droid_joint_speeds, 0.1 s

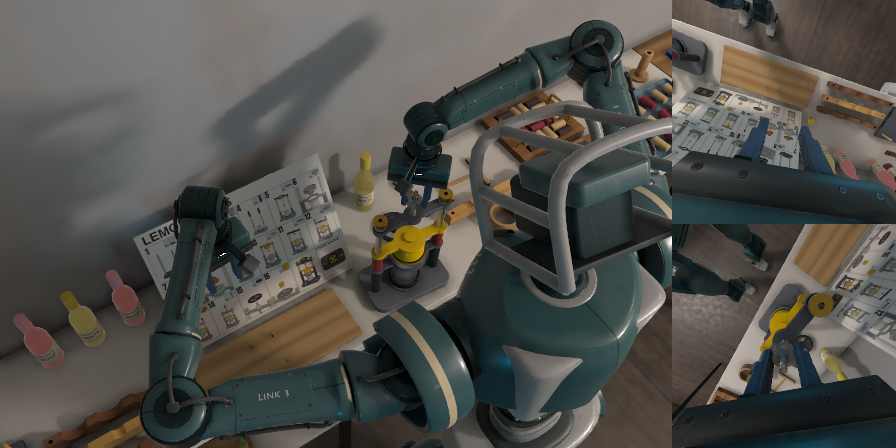R joints 118 21 -111 109 112 -73 123, 384 -39 303, 0 0 -100, 69 72 0, 29. L joints 103 74 -90 110 98 -101 42, 399 361 331, 0 0 -100, -9 100 0, 42. Torso joints 484. Base. Camera -216 492 1321, 50 -29 -81, -52 -86 -1

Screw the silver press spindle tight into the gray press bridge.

[0.19, -0.08, -0.24, 0.00, 0.18, 0.22, 2.16, 0.84, -0.01, -0.01, -0.01, -0.01, 0.00, 0.01, 0.00, 0.62, 0.002, 0.000, 0.000, 0.00]
